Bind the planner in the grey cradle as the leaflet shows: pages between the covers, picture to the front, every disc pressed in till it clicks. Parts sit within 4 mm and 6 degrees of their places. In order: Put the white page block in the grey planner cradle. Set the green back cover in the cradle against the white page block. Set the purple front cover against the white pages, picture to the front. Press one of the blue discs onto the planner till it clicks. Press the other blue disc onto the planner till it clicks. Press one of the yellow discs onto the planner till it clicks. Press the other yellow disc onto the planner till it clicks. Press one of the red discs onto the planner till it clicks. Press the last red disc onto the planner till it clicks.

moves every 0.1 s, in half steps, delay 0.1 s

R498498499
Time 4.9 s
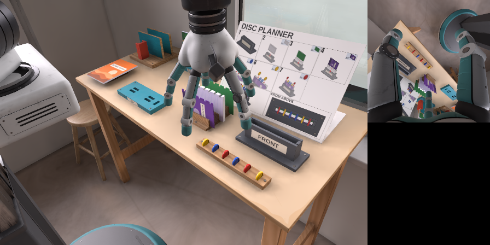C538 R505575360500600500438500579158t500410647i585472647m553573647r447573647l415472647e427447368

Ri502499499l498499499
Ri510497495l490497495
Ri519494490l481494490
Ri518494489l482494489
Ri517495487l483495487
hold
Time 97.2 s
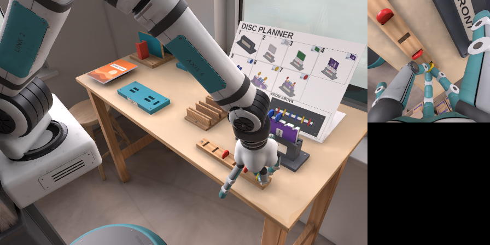C538 R535639368519597517567499426003t500492646i608465633m506508646r494508646l392465633e455503365

R490442493i494502504l506502505
R488420492i494502504l506502504
R499412504499500502500i494502504l506502504
R518416523496500505500i494502504l507502504
R540432546490500511500i494502504l507502504
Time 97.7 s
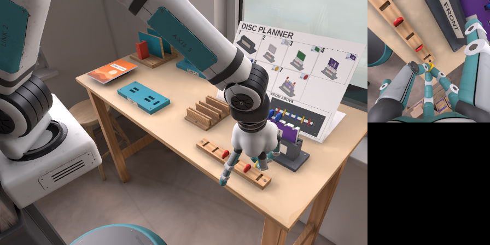C538 R533623367519597517567499426003t500492646i600468639m506508646r494508646l401468640e445496366

R554452561487500515500i493502504
R562466568487500515500i493502503l505502502
R562472568487500515500
R561474566489500513500i497501501l503501501
R556476560491500510500
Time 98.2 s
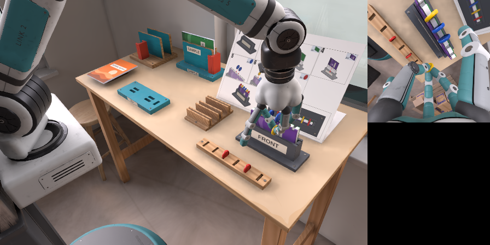C538 R548610382507600506567500426003t500492646i590471644m506508646r494508646l409471644e453501374

R540480545494500506500
R522486528496500505500
R509492511
hold
R500498500
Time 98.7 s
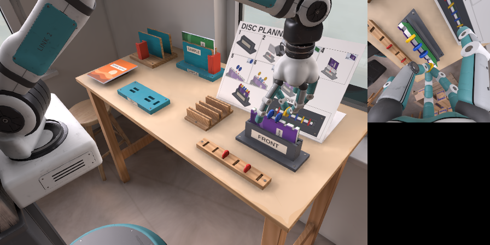C538 R558606393499600500567500426003t500492646i589471645m506508646r494508646l410471645e462510380

hold
R498500499
R498512499499500497500
R498524499
R497528501498500499500
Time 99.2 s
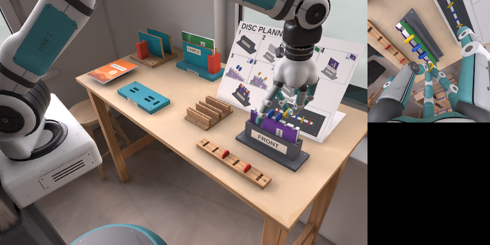C538 R558608393501600499567499426003t500492646i589471645m506508646r494508646l410471645e462510380

R498528499498500499500
R498524499
R496518499
R496514499
R496514499
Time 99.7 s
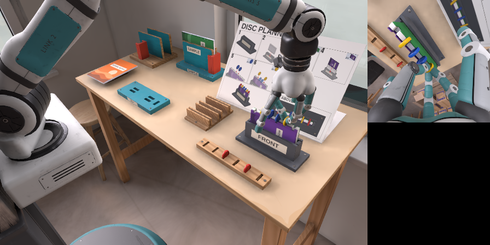C538 R558614393501600499567498426003t500492646i589471645m506508646r494508646l410471645e464512381

R496514499
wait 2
R496508499t500511493m494491494r506491494
R498504499t500500501m500499500r500499500
R498502499t500499500m500501500r500501500
R499498497
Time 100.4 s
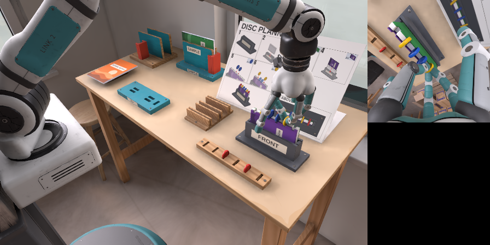C538 R558614393501600498567498426004t500491646i589471645m506508646r493508646l410471645e464512381

R501496496t500499499m500500499r500500499
R501492496t500499499i502500499m501501499r500501499l498500499
R496482492t500496500i503499499m502503500r498503500l497499499
R486472491t500498499m500501500r500501500
R462470488t500495499i505498497m502503500r499502500l495498497
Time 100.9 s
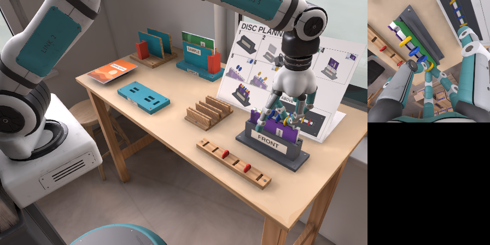C538 R558613392501600499567498426010t500488646i590471644m508510646r492510646l409471644e464512380

R437474488t500497500i511496493m502502500r499502500l488496493
R417488490i515495490r499502501l487496492
R406506493t500499501i513496491r499502501l488496491
R403514494l491497492
R407518495i505499496l493498494
